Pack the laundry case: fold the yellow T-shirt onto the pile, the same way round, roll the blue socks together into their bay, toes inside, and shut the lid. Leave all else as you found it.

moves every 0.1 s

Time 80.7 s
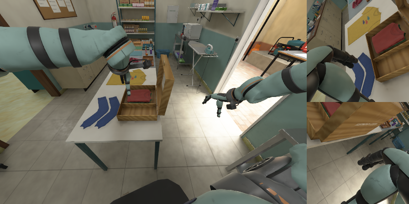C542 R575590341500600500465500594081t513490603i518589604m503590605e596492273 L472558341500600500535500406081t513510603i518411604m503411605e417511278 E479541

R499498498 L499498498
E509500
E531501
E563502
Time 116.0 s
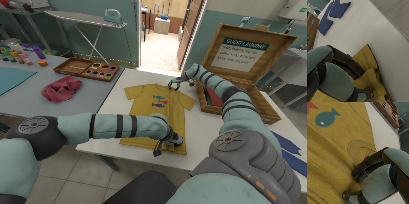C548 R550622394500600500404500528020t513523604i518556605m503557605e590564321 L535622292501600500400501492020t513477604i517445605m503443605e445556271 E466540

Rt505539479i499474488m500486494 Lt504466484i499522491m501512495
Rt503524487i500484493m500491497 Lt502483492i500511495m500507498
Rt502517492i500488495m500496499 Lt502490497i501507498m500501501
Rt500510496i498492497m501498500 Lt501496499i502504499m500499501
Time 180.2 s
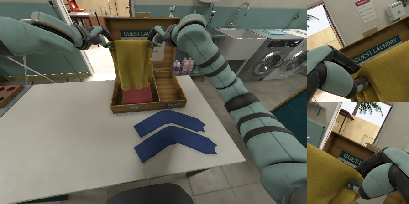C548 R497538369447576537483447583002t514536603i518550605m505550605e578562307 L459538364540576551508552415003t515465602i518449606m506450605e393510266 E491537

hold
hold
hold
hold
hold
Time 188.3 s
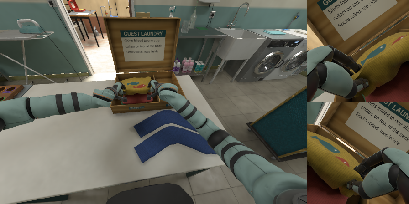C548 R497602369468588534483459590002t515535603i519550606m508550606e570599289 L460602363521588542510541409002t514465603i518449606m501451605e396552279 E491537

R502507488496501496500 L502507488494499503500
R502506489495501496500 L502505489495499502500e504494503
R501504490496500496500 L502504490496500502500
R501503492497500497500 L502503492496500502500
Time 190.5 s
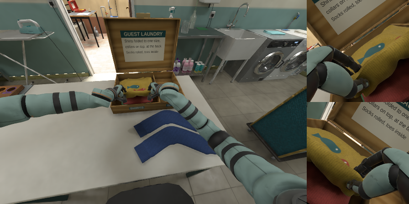C547 R498604365468591526481467593002t515535603i519549605m508550606e571599289 L460604360523591533509532406002t514465603i518449606m501451605e396549279 E491537

R500484506500497507500 L499485506502503493500
R500484507500497507500 L499484507502502493500
R501483508500497508500 L500483508502502493500
R500483508501498507500 L500483508503502493500
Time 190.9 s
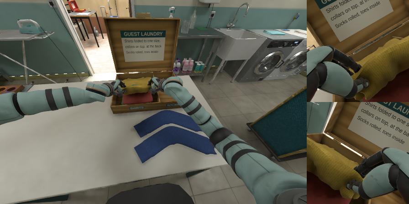C547 R497596369456587524481465592002t515535603i519549605m508550606e572596291 L461596364535587535508535407002t515465603i518449606m501451605e394547278 E491537

R500483509501499507500 L499483508504502494500
R499482511502499507500 L498483510504501495500
R498482512503500506500 L498482513504500495500e503498503
R498482513503500506500 L499482514505500495500e504498504
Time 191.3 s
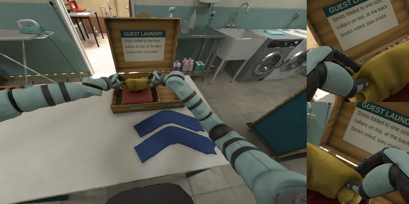C548 R496589375448581526484461591002t515535603i519549605m508550606e571593293 L460588369543581540510539409002t515465603i518449606m501451605e393546278 E491537

R498481515503500506500 L498481515505500495500
R498480516504500506500 L497481516505500495500
R497480517504500506500 L498481517505500495500
R497481517503500506500 L498481518505499495500
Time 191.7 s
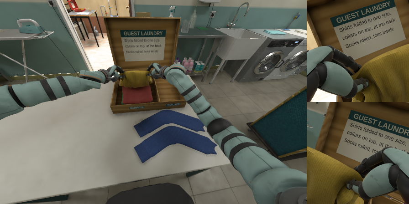C548 R495580382441575530487455588002t515535603i519550606m508550606e569589297 L459580377549575545513545412002t515465603i518449606m501451605e395546279 E491537

R497481518503500506500 L497481518505499495500
R498481518503500506500 L497481518505500495500
R498481517503500506500 L498481518505500495500
R498481517504501506500 L498481517505499496500
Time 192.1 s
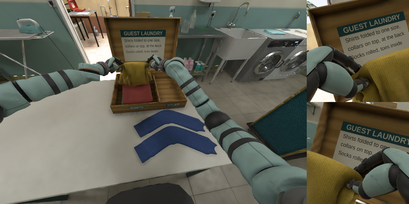C548 R493572391434568532491450586002t515535603i519550606m508550606e566583301 L458573386554568550517549415002t515465603i518449606m501451605e399546281 E491537

R498482517504501506500 L498482516505499496500
R497482516504502505500 L498482516505498496500
R497482515504503504500 L498482515505497496500
R498482515504504505500 L497482515506496497500
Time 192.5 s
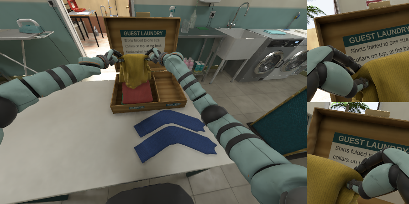C548 R492565399430561538498445584002t515535603i519550606m508550606e561578304 L457565394556561556522554419002t515464603i518449606m501451605e403547284 E491537

R498482515504504505500 L498481516506496497500
R498482515505503504500 L499482516506497497500
R498482515505503504500 L498482516506497497500
R498483515504504505500 L498483515505496497500
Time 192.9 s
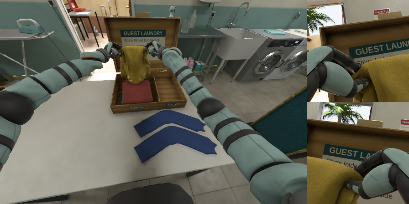C548 R491557407428553545506440580002t515536603i519550606m508550606e556571307 L456558402556554563528559425002t515464603i518449606m501451605e410549287 E491537

R498485513503504504500 L498484513504496497500
R498488509503502503500 L498487510504497497500
R499490506502502502500 L499491506503498498500
R501493502501502501500 L500495502
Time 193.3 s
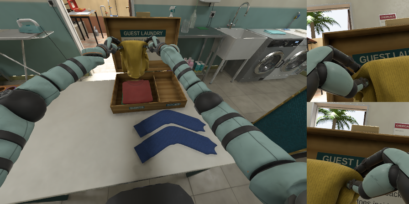C548 R490553412428549549511438578002t515536603i519550606m508550606e551565308 L455553407556549567533562428002t515464603i518449606m501451605e416550290 E491537

hold
hold
R500498497 L501498498501500500500
hold
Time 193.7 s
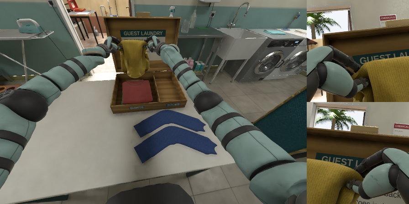C548 R490553413428549549511438578002t515536603i519550606m508550606e551564308 L455553407556548568533562429002t515464603i518449606m501451605e417550290 E491537

hold
L500498497
hold
R500498495
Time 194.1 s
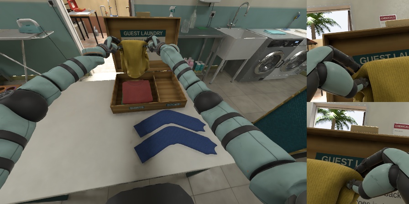C548 R490553412428549549511438578002t515536603i519550606m508550606e551564308 L455553407555548568533562429002t515464602i518449606m501451605e417550290 E491537

R501497494
hold
hold
hold
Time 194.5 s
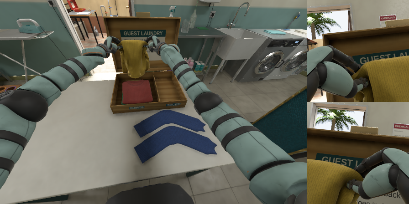C548 R490553412428549549511438578002t515536603i519550606m508550606e551565308 L455553407555548568533562429002t515464603i518449606m501451605e417550290 E491537

hold
hold
hold
hold
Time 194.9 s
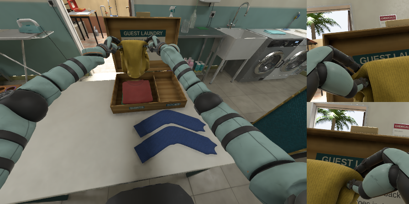C548 R490553412428549549511438578002t515536603i519550606m508550606e551565308 L455553407556548568533562429002t515464602i518449606m501451605e417550290 E491537

hold
hold
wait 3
R500501497 L500501498
R500505498 L500505498
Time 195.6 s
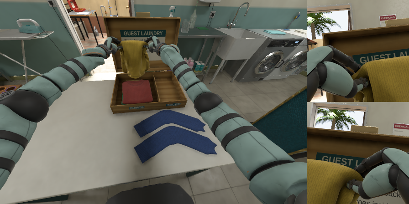C548 R490554412428549549511438578002t515536603i519550606m508550606e551565308 L455554407555548568532562429002t515464602i518449606m501451605e417550290 E491537

R500509498 L500508499
R500510497 L500510499
R500512497 L501512498
R500513496499499499500 L501514496499500501500
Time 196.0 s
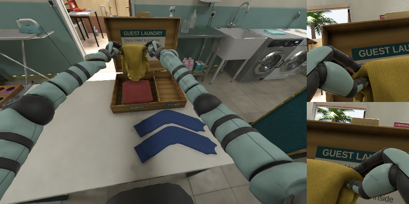C548 R490559412428549549511438578002t515536603i519550606m508550606e551567308 L455559408556549568532562429002t515464602i518449606m501451605e419554290 E491537

R501514493498499497500 L501514494497501502500
R501513489498499497500 L501514491497501502500
R501514486498498497500 L501514487497501503500
R502514484498498496500 L502515485496501503500
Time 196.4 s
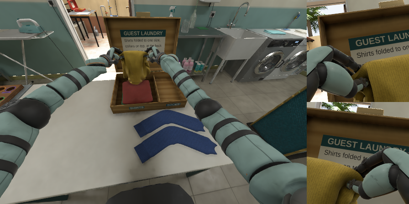C548 R491567409430554546506440580002t515536603i519550606m508550606e553572306 L456567404554554564529560425002t515464603i518449606m501451605e415557289 E491537

R502514482498498496500 L503515483496502503500
R502515481497498496500 L503516481496502503500e487501494
R503515480497498496500 L503515480496502502500e487501493
R503514478498499497500 L503515479496502503500e487503493
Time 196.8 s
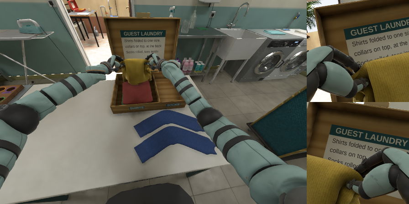C548 R492575401432560542501443582002t515535603i519550606m508550606e558581303 L457575396553560559524556421002t515464603i518449606m501451605e408559285 E491537

R503514478498499497500 L503514479497501503500e488503493
R503515480497498496500 L503515480497501502500e489503493
R503514481497498496500 L504514481496502503500e491502494
R503514481497498496500 L503514481496502503500e492502495
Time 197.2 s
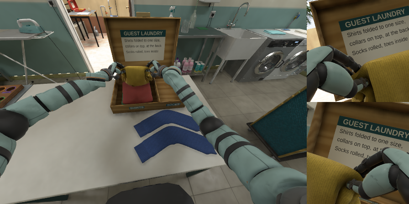C548 R493582392435566538496447585002t515535603i519550606m508550606e562589298 L458582388551566555520553418002t515464603i518449606m501451605e402560282 E491537

R502513482497499495500 L503514482496501504500
R502513482498500494500 L503514482495500506500
R503514482498500493500 L503513482495500506500
R503514482497500493500 L503513482495499506500
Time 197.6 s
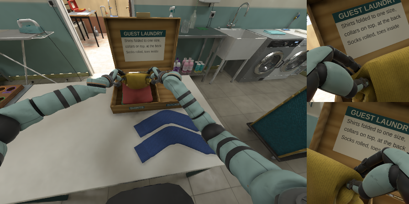C548 R495589385442573536491451587002t515535603i519550606m508550606e564594294 L459589380546573551516549414002t515464603i518449606m501451605e398560279 E491537

R503513481497501493500 L503513482495499506500
R503513481497501493500 L503513481495500506500
R503513482497500492500 L503513481495500506500
R502512482497500492500e505504495 L503513482495499506500
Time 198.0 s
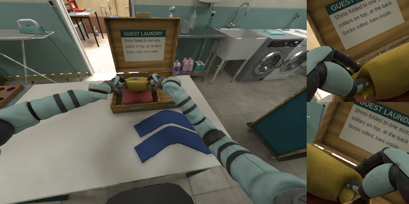C548 R496595378450580533487455588002t515535603i519550606m508550606e566599290 L460595373539580546513545412002t515465603i518449606m501451605e396559278 E491537

R503512483497501493500 L502512482495499507500
R503511483497501493500 L502511483495499507500
R502511483497501492500 L503510484495499507500
R502509484497501492500 L503509484495499507500e502494503
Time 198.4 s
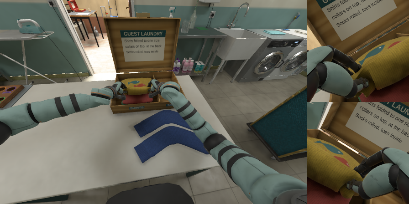C548 R497601370460586531484460591002t515535603i519549606m508550606e567602287 L460602366530586541510540409002t515465603i518449606m501451605e395559277 E491537

R502508485497502492500t504536475 L503508485495498507500
R502508486498503491500 L503508486495497508500
R501507487498503491500 L503507487495497508500
R501506489498502492500 L503505489495497507500
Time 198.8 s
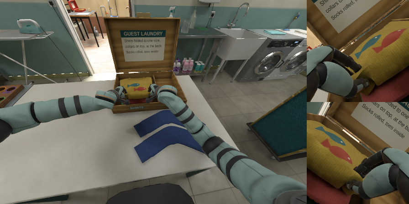C548 R498606364473592529483466592002t515535603i519549605m508550606e565604285 L461606360518592535510534407002t515465603i518449606m501451605e396557279 E491537

R502505491498502493500 L502504491496498505500
R501502493498501495500 L501503493497499504500
R500500496 L501501495
hold
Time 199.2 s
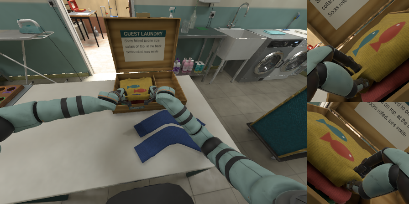C548 R499608362480594527482469593002t515535603i519549605m508550606e564605284 L461608357512594532510531405002t515465603i518449606m501451605e398557280 E491537

hold
L500499499
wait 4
Rt504536476i497473485 Lt504465477i497529484
Rt502526485i498480490m496489494 Lt502475485i498522489m503509495
Rt499505497i499496497m496499498 Lt499496498i499506497m502500499
Rt498488501i500507500m496507500 Lt498512501i499495499m501492500
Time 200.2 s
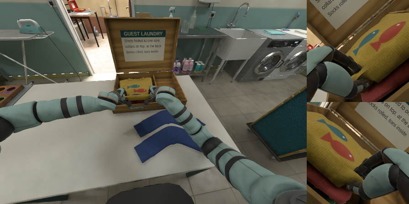C548 R499608362480594527482469593004t514534603i518550605m505551605e564605284 L461608357512594532510531405005t514467603i518449605m502449605e398557280 E491537

Rt499486501i500509500m498508500 Lt498514501i500493499m501492500
Rt499485501i500509500m498508500 Lt498515501i500492500m502492500
Rt500491500i500505500m499504500 Lt499509501m501496501
Rt500498500i500501500m500501500 Lt500502500i500499500m500499500
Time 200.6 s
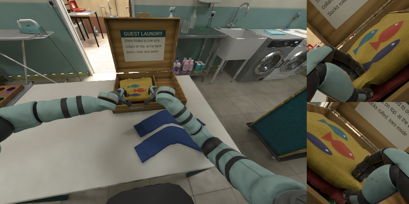C548 R499608362480594527482469594026t513520604i518559605m503559605e564605284 L461608357512594532510531405027t512481604i518442605m504441605e398557280 E491537

Rt500499500i500501500m500502500 Lt500502500i500498500m500498500
R501498498t500496500i500505500m500505500 L500497498t501504500i500495500m500495500
R502496496m500505500 L500496496
R503494495 L499494495
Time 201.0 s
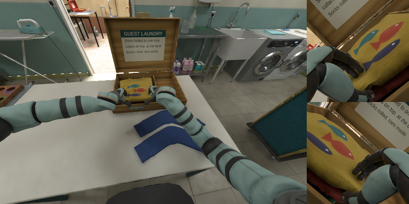C548 R499607361480594527482469594033t513517604i518562605m503562605e564605284 L461608356512594532510531405034t513484604i518438605m503438605e397556279 E491537

R504493494 L498493493t500501500
R504491493 L498491492
R505490493t500497500i500502500m500503500 L498490491500500501500t500503500i500498500m500497500
R505488492499499499500t500493500i500507500m500507500 L497488491499501501500t500507500i500493500m500493500
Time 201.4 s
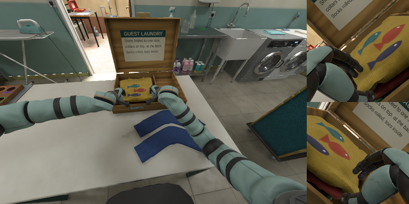C548 R501604359480594527482469594036t513515604i518564605m503564605e565606283 L460604353511594532509531405037t513485604i518436605m503436605e395555278 E491537

R506487491498498498500 L497487490497502501500e495486498
R507485491497497497500 L497485489496503502500e495483498
R507484490496496497500 L496484489496503502500e494483496
R508482490496496497500 L497482488495504502500
